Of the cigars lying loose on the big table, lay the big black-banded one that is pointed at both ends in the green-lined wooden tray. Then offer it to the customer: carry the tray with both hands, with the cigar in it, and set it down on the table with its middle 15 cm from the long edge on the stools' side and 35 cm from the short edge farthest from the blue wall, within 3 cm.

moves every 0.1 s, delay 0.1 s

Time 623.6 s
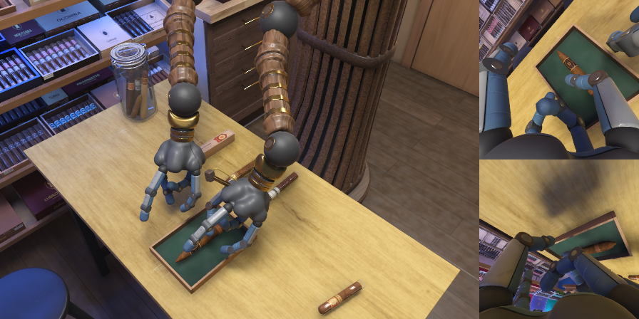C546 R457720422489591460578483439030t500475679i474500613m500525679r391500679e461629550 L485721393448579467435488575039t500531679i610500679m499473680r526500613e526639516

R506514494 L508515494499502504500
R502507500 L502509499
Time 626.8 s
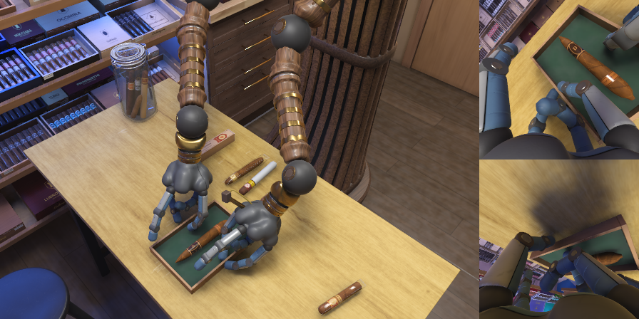C546 R461733416489591460577482439030t500475679i474500613m500525679r391500679e472629542 L490733388439573469439483577004t500509678i610500679m500486680r526500613e534644508

Lt500494497m501511495
Lt500493497m501512494
Rt500509500m500494500 Lm501513493
Lt500492496
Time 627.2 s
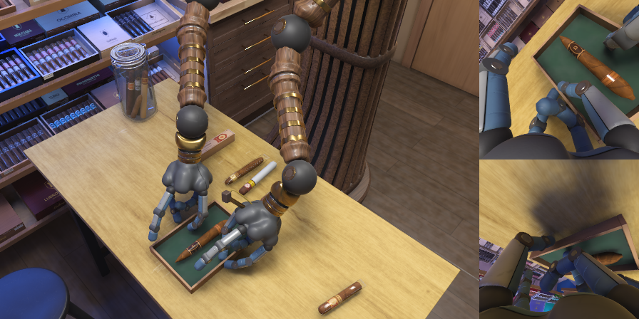C546 R461733416489591460577482439030t500475679i474500613m500525679r391500679e472629542 L490733388439573469439483577002t500509679i610500679m500487680r526500613e534644508

Rt500509500m500494500 Lt500492495
Rt500510499m500494500
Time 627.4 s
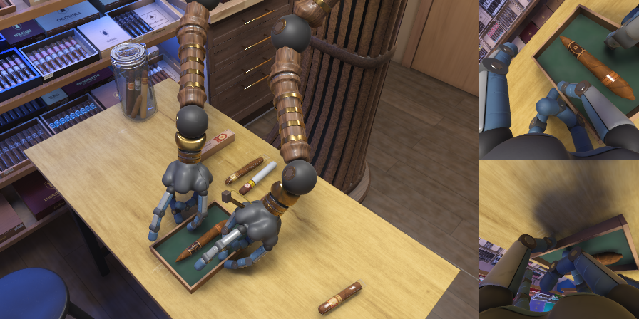C546 R461733416489591460577482439021t500482679i474500613m500522679r391500679e472629542 L490733388440573469439483577002t500509679i610500679m500487680r526500613e534644508

Rt500509499m500494500
Rt500508498m500494500
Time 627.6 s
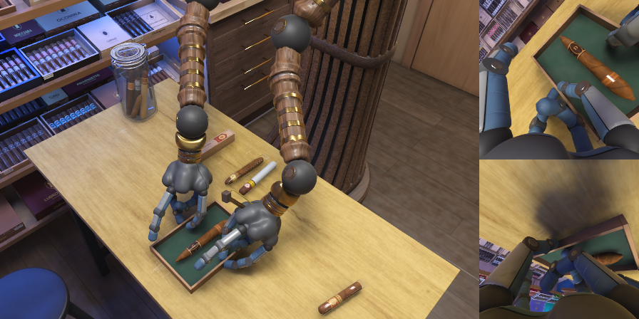C546 R461733416489591460577482439015t500485679i474500613m500519679r391500679e472629542 L490733388440573469439483577002t500508679i610500679m500487680r526500613e534644508

Rt500510496m500494499
Rt500512494m500492498 Lt500499499m500507496
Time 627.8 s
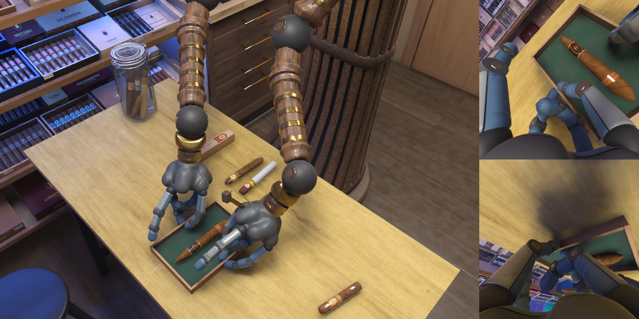C546 R461733416489591460577482439006t500489680i474500613m500515679r391500679e472629542 L491733387440573468439483577002t500508678i610500679m500487680r526500613e534644508

Rt500512492m500493497 Lm500511494
Rt500511492m500491497 Lt500498498m500513493
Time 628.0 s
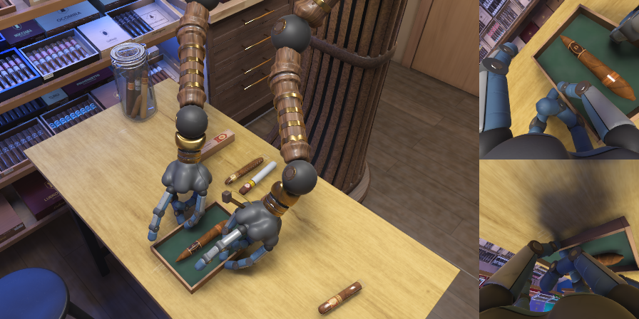C546 R461733416489591460577483439002t500492679i474500613m500514680r391500679e472629542 L491733387440573468439483577002t500508678i610500679m500487680r526500613e534644508

Rt500510491m500490495 Lt500497498
Rt500508493m500489495 Lt500496498m500513493
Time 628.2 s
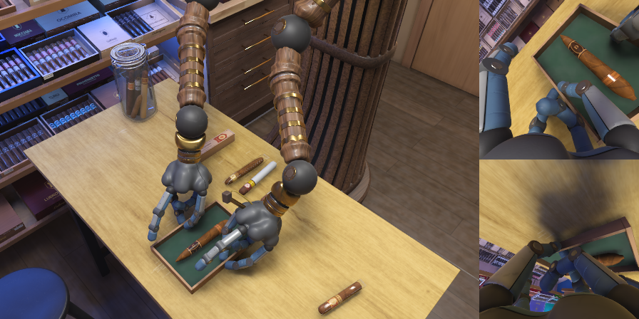C546 R461733416489591460577483439001t500493678i474500613m500514680r391500679e472629542 L491733387440573468439483577003t500509678i610500679m500487680r526500613e534644508

Rt500507494m500487493 Lt500495498
R502497501t500507496m500487493 L498497503
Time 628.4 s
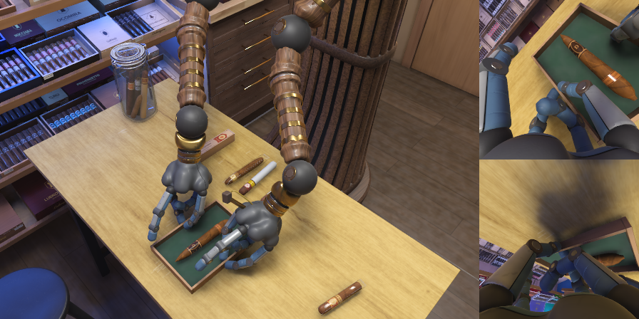C546 R461733416489591460577483439001t500492677i474500613m500513680r391500679e472629542 L491733387440573468439483577002t500509678i610500679m500487680r526500613e534644508

R501493501t500508498m500487493 L498493502
R501488501e495495499 L499489502
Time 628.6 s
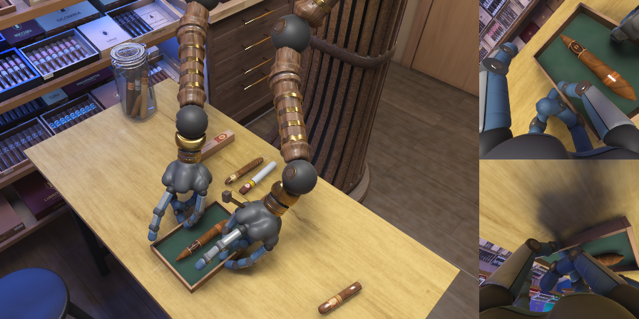C546 R461732416489591460577483439001t500491677i474500613m500511680r391500679e472629542 L491733387440573468439483577002t500509678i610500679m500487680r526500613e534644508

R501485501e493494500 L499485502
R502483500 L499483502
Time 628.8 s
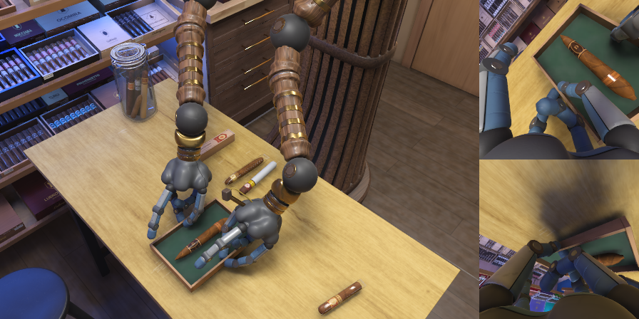C546 R461730416489591460577483439001t500492679i474500613m500512680r391500679e470628542 L491730387440573468439483577002t500509678i610500679m500487680r526500613e533643508

R502483500 L498484502
R502485500 L499486502e494494497
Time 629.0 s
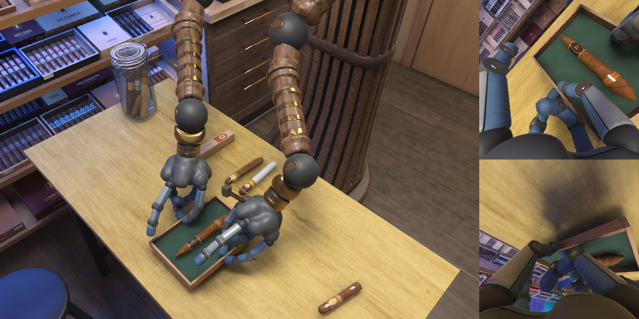C546 R461727416489591460577483439001t500492679i474500613m500512680r391500679e468628543 L491727387440573468439483577002t500509678i610500679m500487680r526500613e532643509

R502490501 L499491502
R501495500
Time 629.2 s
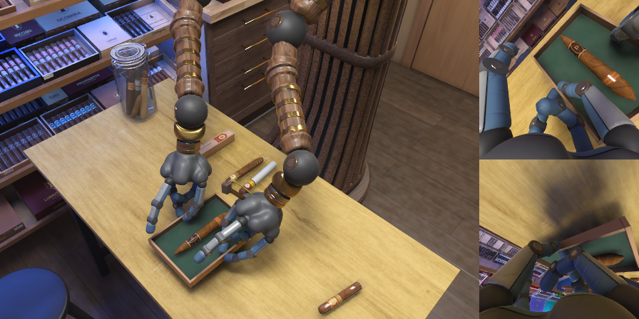C546 R461724416489591460577483439001t500492679i474500613m500512680r391500679e466628544 L491724387440573468439483577002t500509678i610500679m500487680r526500613e531642510

hold
hold
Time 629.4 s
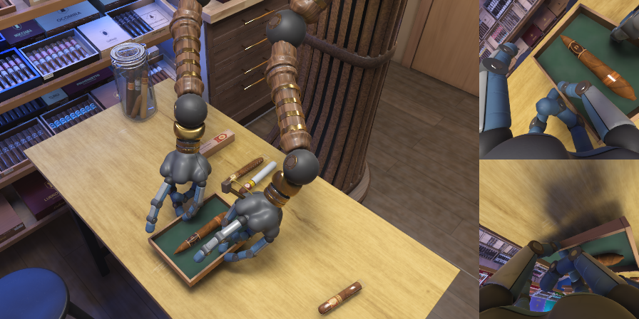C546 R461724416489591460577483439001t500492679i474500613m500512680r391500679e466627544 L491724387440573468439483577002t500509678i610500679m500487680r526500613e530641510

R497494505 L494495507
R491491510 L488491511
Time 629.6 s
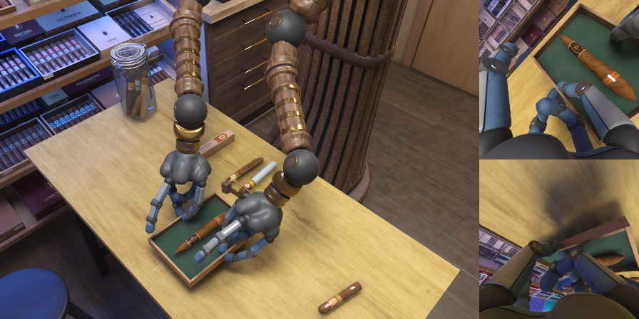C546 R461724416489591460578483439001t500492679i474500613m500512680r391500679e466627544 L491724387440573468439483577002t500509678i610500679m500487680r526500613e530641510

R486489514 L482489515
R482488516 L479489518
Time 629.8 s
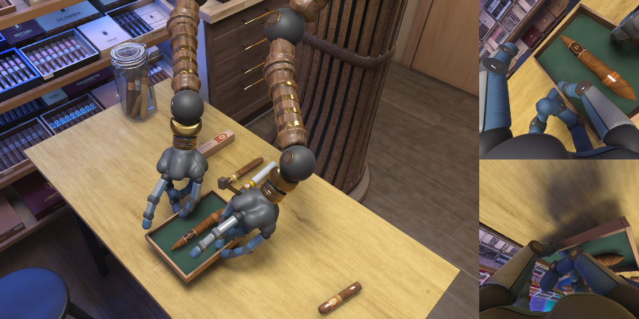C546 R458722419489591460577483439001t500492679i474500613m500512680r391500679e464628547 L488722390440573468439483577002t500509679i610500679m500487680r526500613e529641512

R478489519 L476489521
R476491521e482502520 L473490523
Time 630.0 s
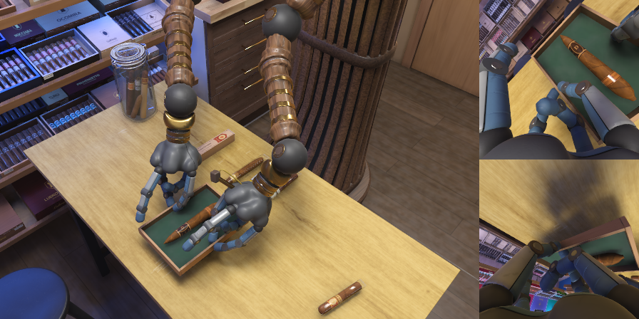C546 R453720422489591460577483439001t500492679i474500613m500512680r391500679e460629551 L483720393440573468439483577002t500509678i610500679m500487680r526500613e528640516

R472493525e481502523 L469493526
R468495528e482503525 L465495529
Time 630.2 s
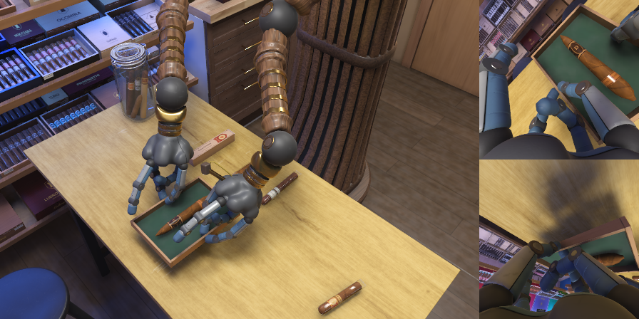C546 R447718427489591460578483439001t500492679i474500613m500512680r391500679e455630556 L477719398440573468439483577002t500509679i610500679m500487680r526500613e526639520

R465498531e483504527 L462496533
R462498533e484503528 L460498535
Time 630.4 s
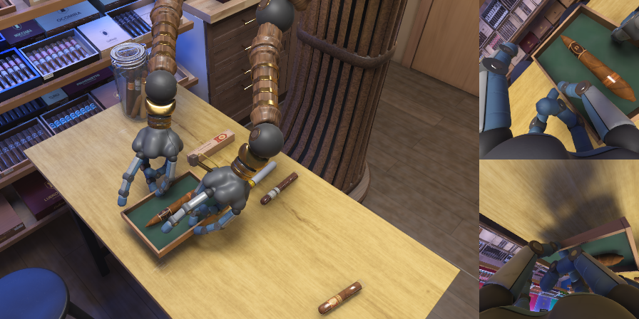C546 R439718433489591460577483439001t500492679i474500613m500512680r391500679e451631563 L469718404440573468439483577002t500509678i610500679m500487680r526500613e524638525

R460498534e485502529 L458498536
R460499534e486502528 L457498536
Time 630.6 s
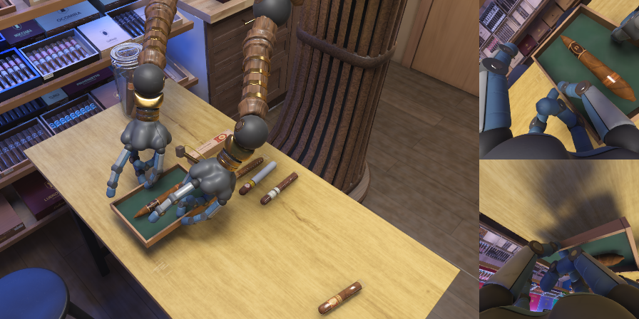C546 R430718441489591459577482439001t500492679i474500613m500512680r391500679e447632570 L460718412440573468439483577002t500509679i610500679m500487680r526500613e522636531

R460500535e487501527 L457499536
R460499534e488499525 L458498536
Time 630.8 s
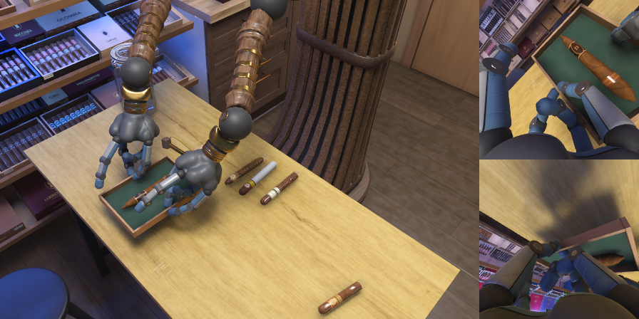C546 R421718448489591459577482439001t500492679i474500613m500512680r391500679e444633577 L451718419440573468439483577002t500509679i610500679m500487680r526500613e520633536

R462498532e489498522 L460498535
R465499530e491498519 L462499532
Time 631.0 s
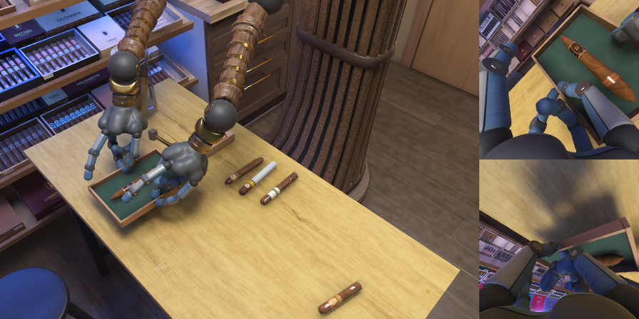C546 R412718456489591459577482439001t500492679i474500613m500512680r391500679e441633584 L442718427440573468439483577002t500509679i610500679m500487680r526500613e518631541

R469503527e494498515 L467503529
R474509523e497499510 L472508525
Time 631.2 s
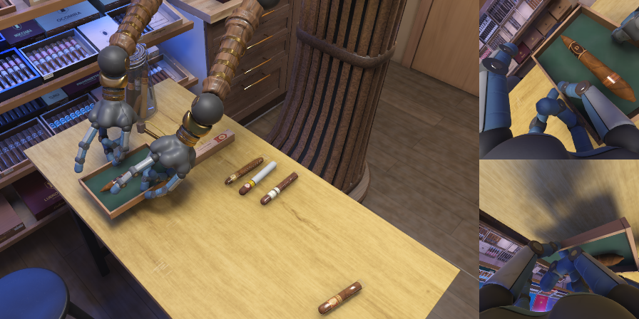C546 R404718462489591459577482439001t500492679i474500613m500512680r391500679e439633589 L433718433440573468439483577002t500509679i610500679m500487680r526500613e516628544

R482517516e500501502 L480516518
R490522510 L487522512
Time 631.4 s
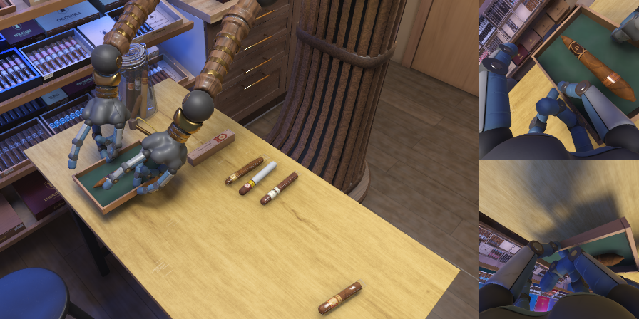C546 R398721467489591459577482439001t500492679i474500613m500512680r391500679e438633592 L428721438440573468439483577002t500509679i610500679m500487680r526500613e516627545

R497522504 L494523507
R501519501 L499520504501501501500
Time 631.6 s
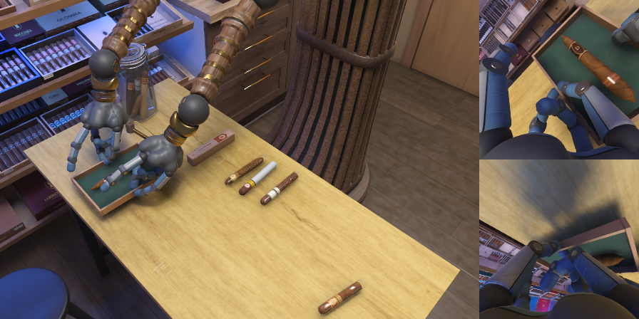C546 R396727469489591460577482439001t500492679i474500613m500512680r391500679e439634592 L425726439440573468439483577002t500509679i610500679m500487680r526500613e516628543

R502515500 L500516502
R503511499 L500511502
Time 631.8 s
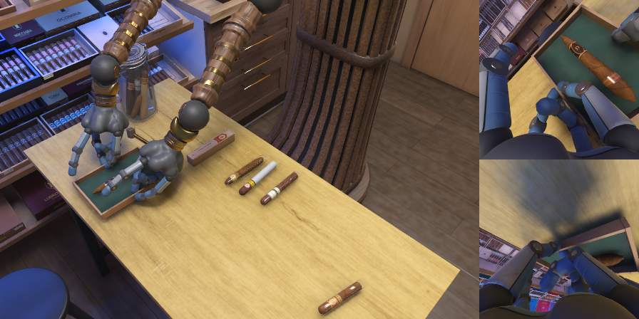C546 R396730469489591460577482439001t500492679i474500613m500512680r391500679e440635591 L425730440440573469439483577002t500509679i610500679m500487680r526500613e517630541

R503506500 L501506502
hold
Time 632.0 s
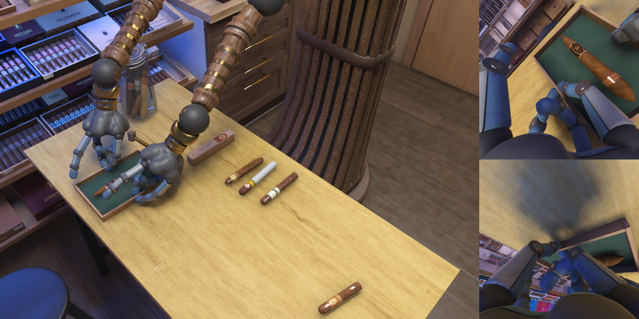C546 R396733469489591460577482439001t500492679i474500613m500512680r391500679e441636590 L425733440439573469439482577002t500509679i610500679m500487680r526500613e518631539

hold
hold
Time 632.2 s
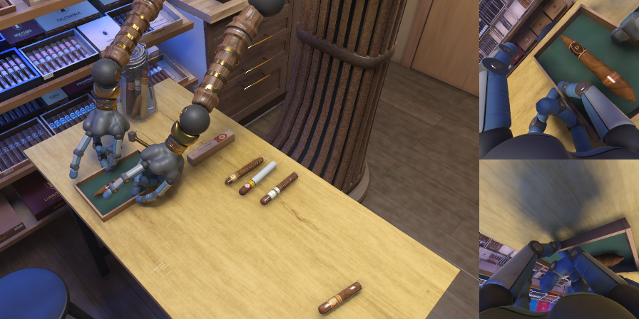C546 R396733469489591460577482439001t500492679i474500613m499512680r391500679e441636590 L425733440439573469439482577002t500509679i610500679m500487680r526500613e518631539

Lt500508500m500494501
hold
Lt500508500m500494501
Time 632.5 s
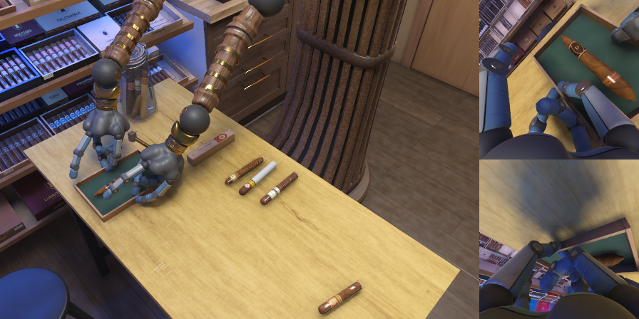C546 R396733469489591460577482439001t500492679i474500613m499512680r391500679e441636590 L425733440439573469439482577002t500509679i610500679m500487680r526500613e518631539

Lt500508500m500494501
Lt500504500m500494500
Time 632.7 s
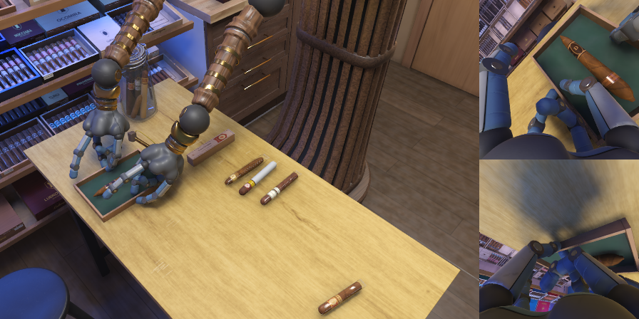C546 R396733469489591460577482439001t500492678i474500613m499513680r391500679e441636590 L425733440439573469439482577015t500516678i610500679m501482681r526500613e518631539

Lm500494500
Lt500499501m500494500
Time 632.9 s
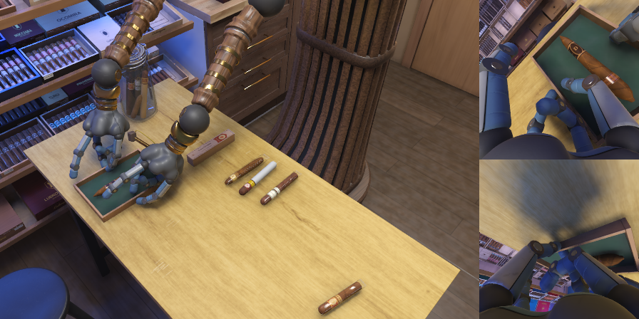C546 R396733469489591459577482439001t500492678i474500613m499513680r391500679e441636590 L425733440439573469439482577021t500520678i610500679m501479681r526500613e518631539

Lm500497499
hold
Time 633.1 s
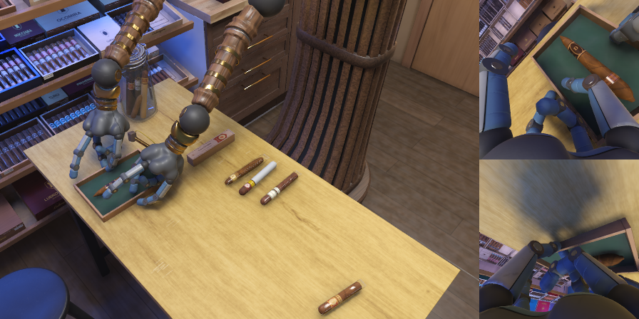C546 R396733469489591460577482439001t500492678i474500613m499513680r391500679e441636590 L425733440439573469439482577025t500520679i610500679m501476681r526500613e518632539

Lm499500498
hold
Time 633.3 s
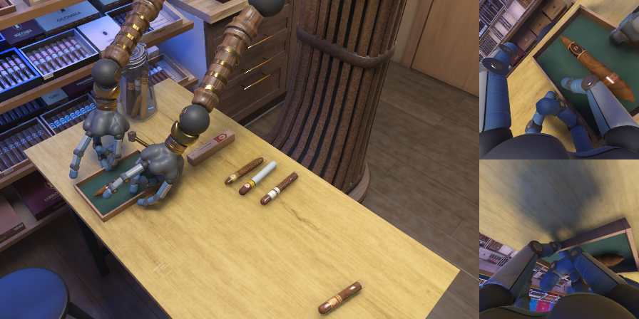C546 R396733469489591460577482439001t500492678i474500613m499513680r391500679e441636590 L425733440439573469439482577025t500519679i610500679m500475679r526500613e518632539

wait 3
L502498499
hold
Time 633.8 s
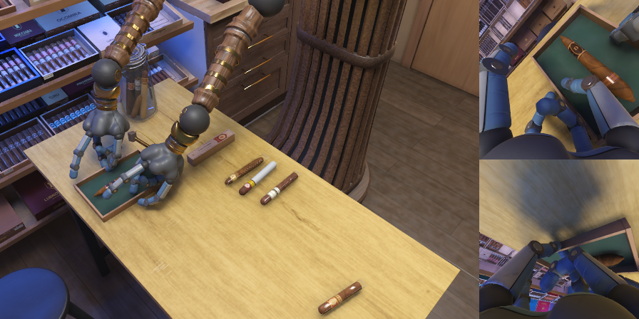C546 R396733469489591460578482439001t500492678i474500613m499513680r391500679e441636590 L425733440439573469439482577025t500519679i610500679m500475679r526500613e518632539

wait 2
Rt500492501m500506501
hold
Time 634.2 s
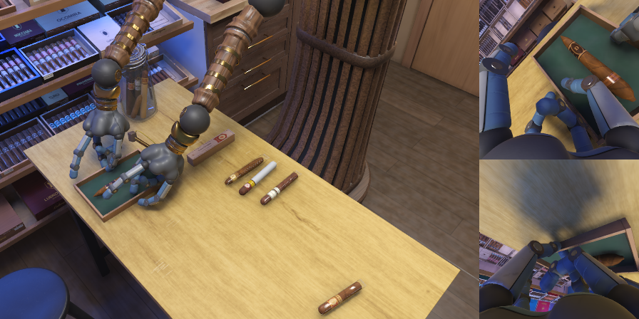C546 R396733469489591460578482439001t500492678i474500613m499513680r391500679e441636590 L425733440439573469439482577025t500519679i610500679m500475679r526500613e518631539

Rt500492500m500506501
Rt500492500m500506501
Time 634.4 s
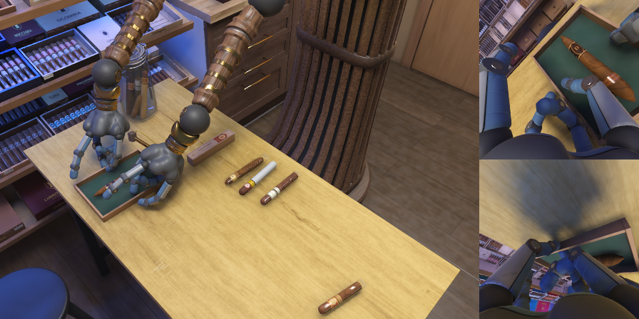C546 R396734469489591460578482439008t500487679i474500613m499515680r391500679e441636590 L425733440439573469439482577025t500519679i610500679m500475679r526500613e518631539

Rt500492500m501506501
Rm501506501
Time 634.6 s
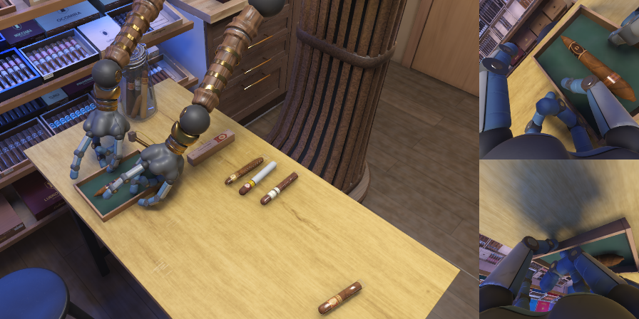C546 R396734469489591459578482439015t500483679i474500613m499517681r391500679e441636590 L425733440439573469439482577025t500519679i610500679m500475679r526500613e518631539

Rt500497500m501503500
Rm501499500
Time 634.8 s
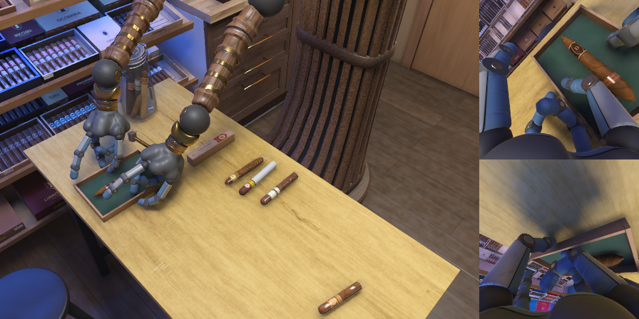C546 R396734469489591459577482439023t500478679i474500613m499521681r391500679e441636590 L425733440439573469439482577025t500519679i610500679m500475679r526500613e518631539

Rm500496500
Rm500495500
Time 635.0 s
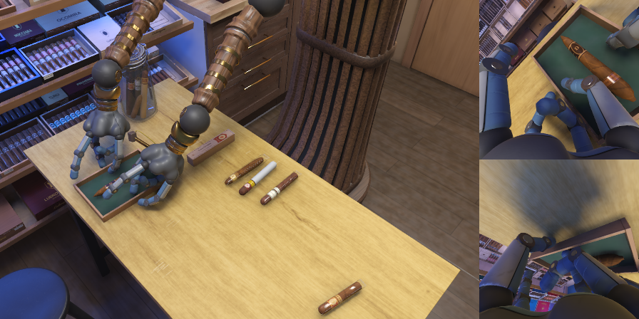C546 R396734469489591459577482439024t500477679i474500613m500521681r391500679e441636590 L425733440439573469439482577025t500519679i610500679m500475679r526500613e518631539

Rm499494499
Rm499493499
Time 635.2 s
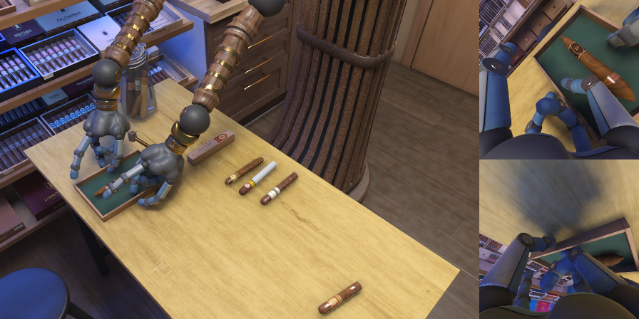C546 R396733469489591459577482439022t500477679i474500613m499519681r391500679e441636590 L425733440439573469439482577025t500519679i610500679m500475679r526500613e518631539

R501497500m500493498 L501498500
R501487500 L502487500
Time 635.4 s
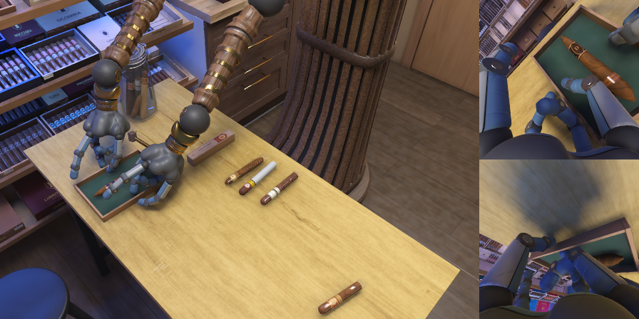C546 R396734469489591459577482439019t500477679i474500613m499516681r391500679e441636590 L425733440439573469439482577025t500519679i610500679m500475679r526500613e518631539

R501475500t500499500m501502499 L502475501e491487508
R502465502m501506501 L502465502
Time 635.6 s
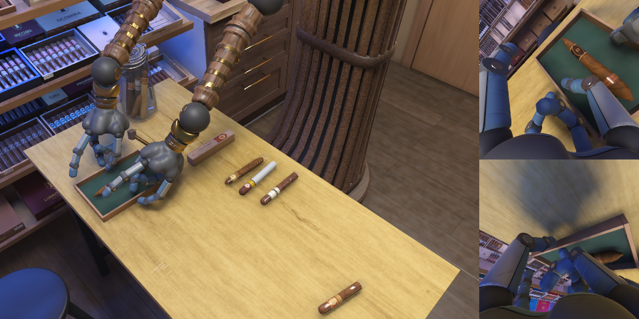C546 R396730469489591459577482439015t500477679i474500613m499512680r391500679e441636590 L425729440439573469439482577025t500519679i610500679m500475679r526500613e518631540

R504459502t500499500m501506501 L503460502
R505456503t500499500m500506500e488489511 L505457503
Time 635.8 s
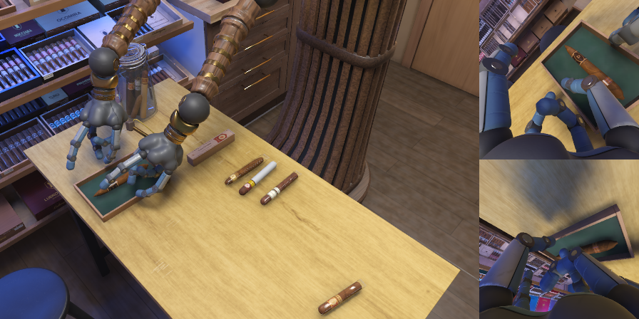C546 R396722469489591459577482439020t500477679i474500613m500516680r391500679e439635593 L425721440439573469440482578025t500519679i610500679m500475679r526500613e516627544

R506456504m500504500e487488511 L506456504
R507460505t500499500m500502499e489490509 L507460504
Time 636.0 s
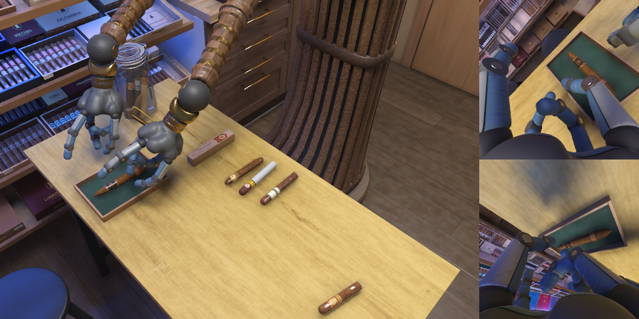C546 R397712470489591459577482439023t500476679i474500613m500518680r391500679e436633597 L426712441439573469439482577025t500519679i610500679m500475679r526500613e514623549

R507464505 L507465505
R505471504 L505471504
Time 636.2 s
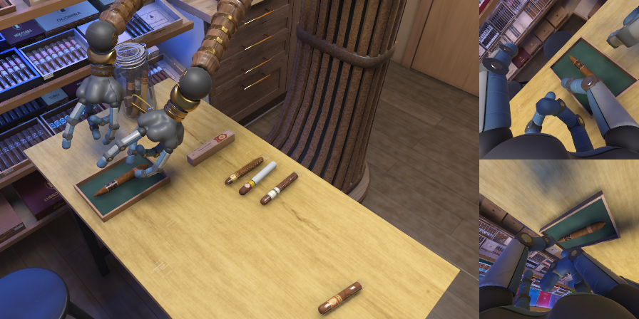C546 R398704471489591459577482439025t500476679i474500613m500520680r391500679e434631600 L428703442439573469439482577025t500519679i610500679m500475679r526500613e512620554

R505478503 L505478502
R504488501 L503488502
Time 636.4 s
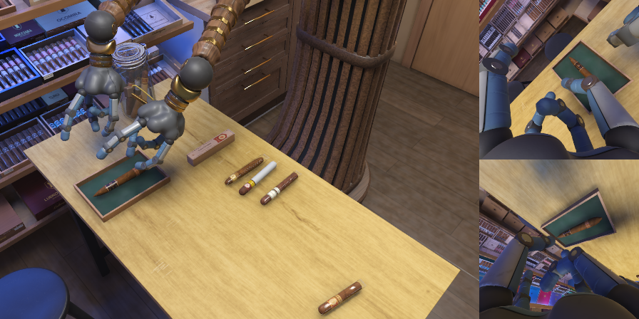C546 R399698472489591459577482439025t500475679i474500613m500520679r391500679e433630602 L429697443439573469439482578025t500519679i610500679m500475679r526500613e511617557

hold
R501499500
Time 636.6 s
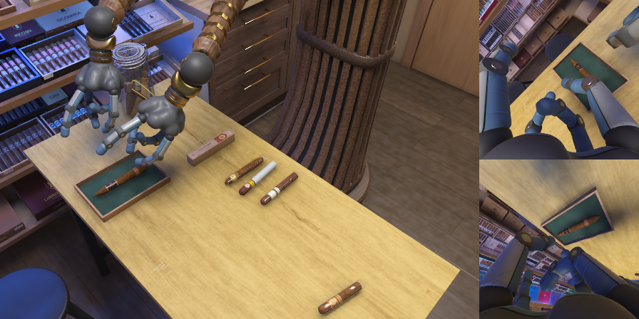C546 R399696472489591459577482439025t500475679i474500613m500520679r391500679e432629603 L429696444439573469439482578025t500519679i610500679m500475679r526500613e511616558

hold
hold
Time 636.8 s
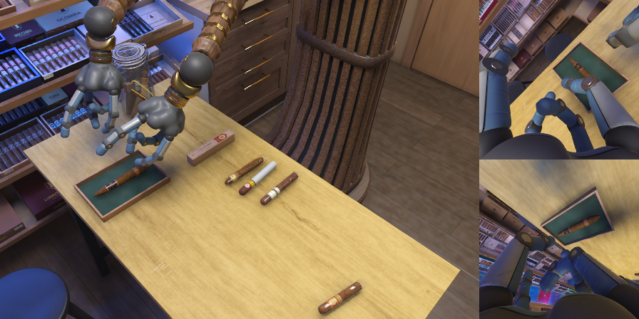C546 R399696472489591459577482439025t500475679i474500613m500520679r391500679e432629602 L429696443439573469439482577025t500519679i610500679m500475679r526500613e511616558

hold
R502498500
hold
R502499499
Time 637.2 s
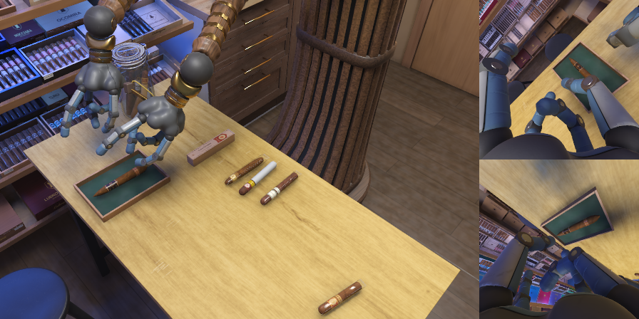C546 R399696472489591459577482439025t500475679i474500613m500520679r391500679e432629602 L429696444439573469439482577025t500519679i610500679m500475679r526500613e511616558

hold
hold
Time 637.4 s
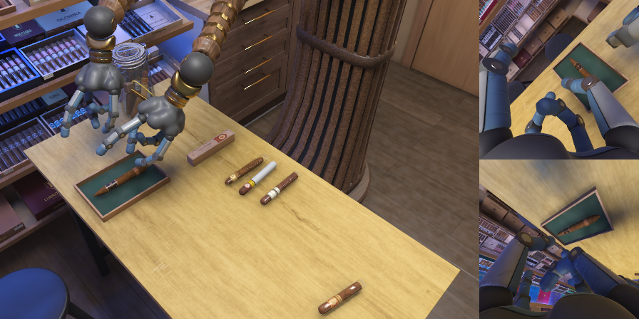C546 R400696472489591459577482439025t500475679i474500613m500520679r391500679e432629602 L429696443439573469439482577025t500519679i610500679m500475679r526500613e511616558

hold
hold
